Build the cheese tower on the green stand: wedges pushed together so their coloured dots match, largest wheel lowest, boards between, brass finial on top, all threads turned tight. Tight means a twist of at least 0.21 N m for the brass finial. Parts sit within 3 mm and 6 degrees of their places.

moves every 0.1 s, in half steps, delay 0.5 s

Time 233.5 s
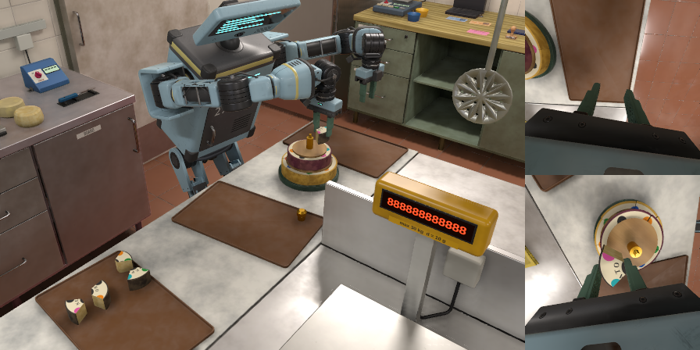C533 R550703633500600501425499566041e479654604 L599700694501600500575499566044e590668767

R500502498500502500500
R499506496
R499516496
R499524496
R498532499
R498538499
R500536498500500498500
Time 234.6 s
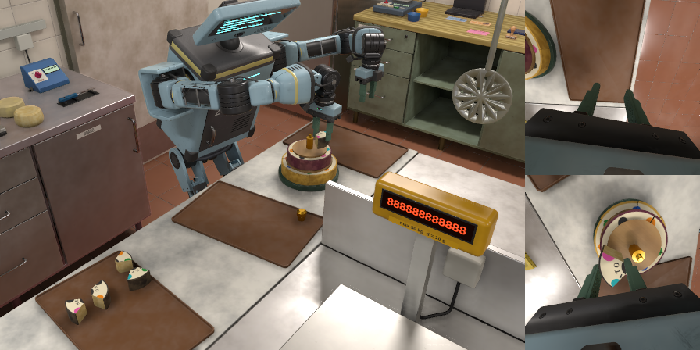C533 R550708632500600501426499567041e479656603 L599700694501600500575499566044e590668767

hold
hold
R500498500501500504500
R500492502511500514500
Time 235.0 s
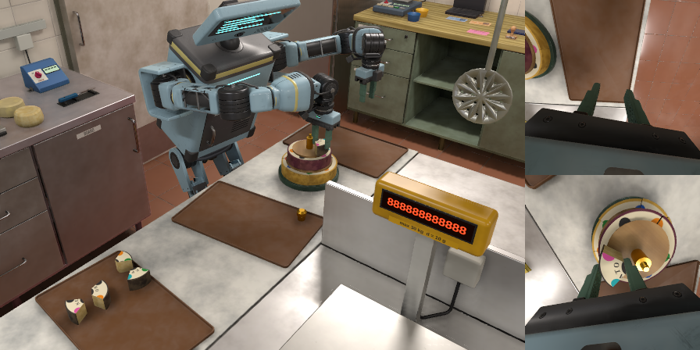C533 R550715632501600501426500567042e479660602 L599700694501600500575499566044e590668767

R499484502523500525500
R499484502528500530500
R497486503525500529500
R493492506517500519500e520504524
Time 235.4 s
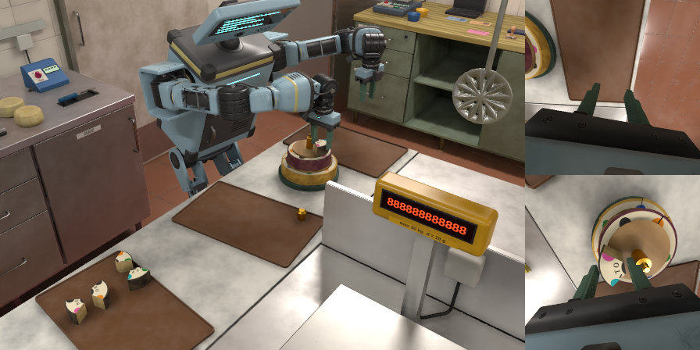C533 R550715632500600501426500567051e479660602 L599700694501600500575499566044e590668767

R492498508506500507489
R491502506
R495502503
R497502505
